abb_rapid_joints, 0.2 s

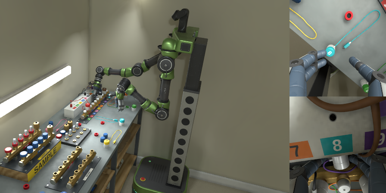R joints -4 45 39 39 -82 92, 709 -110 37, -2 -2 -100, -5 -100 2, 47, tips 0 -31 146, 12 32 147, -12 32 147. L joints 8 -9 136 34 -100 136, 400 204 143, 0 -1 -100, 64 -77 0, 49, tips 0 34 145, 12 -32 146, -12 -33 146. Torso joints 627. Base. Camera -161 2007 1119, 18 -89 -41, -96 -24 10
T_ROB_R: MoveAbsJ [-3.9,45.2,39.3,39.2,-81.9,92.5], vmax, fine, tool0;
T_ROB_R: g_MoveTo 46.5;
T_ROB_R: Set_thumb [0.0,-31.4,146.0];
T_ROB_R: Set_index [11.5,32.0,146.6];
T_ROB_R: Set_middle [-11.5,32.4,146.8];
T_ROB_L: MoveAbsJ [7.8,-9.1,135.6,33.7,-100.3,136.5], vmax, fine, tool0;
T_ROB_L: g_MoveTo 49.2;
T_ROB_L: Set_thumb [0.0,33.9,145.3];
T_ROB_L: Set_index [11.5,-32.4,146.0];
T_ROB_L: Set_middle [-11.5,-32.5,146.1];
Set_torso [627.5];
Set_base [0.0,0.0,0.0];

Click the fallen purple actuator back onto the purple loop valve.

T_ROB_R: MoveAbsJ [-3.5,45.0,38.4,40.3,-81.5,91.2], vmax, fine, tool0;
T_ROB_R: g_MoveTo 24.6;
T_ROB_R: Set_thumb [0.0,-22.0,145.5];
T_ROB_R: Set_index [11.5,19.6,146.6];
T_ROB_R: Set_middle [-11.5,19.9,146.7];
T_ROB_L: MoveAbsJ [7.7,-9.0,135.6,33.7,-100.4,136.6], vmax, fine, tool0;
T_ROB_L: g_MoveTo 49.7;
T_ROB_L: Set_thumb [0.0,34.1,145.3];
T_ROB_L: Set_index [11.5,-32.6,146.0];
T_ROB_L: Set_middle [-11.5,-32.8,146.1];
